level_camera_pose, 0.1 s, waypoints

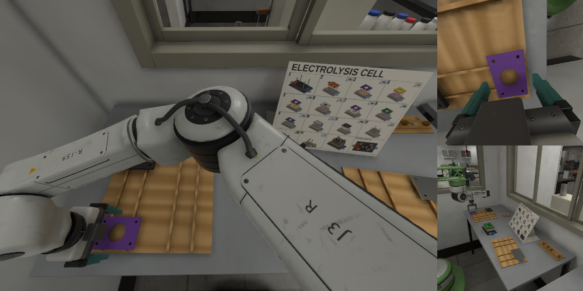R -298 468 10, 1 100 0, 0 0 -100, 94. Base. Camera 528, 0 85 52, 100 0 0
R425617252501600500500500400094 B500500500

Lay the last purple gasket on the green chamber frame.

R425625253500600500500500400094
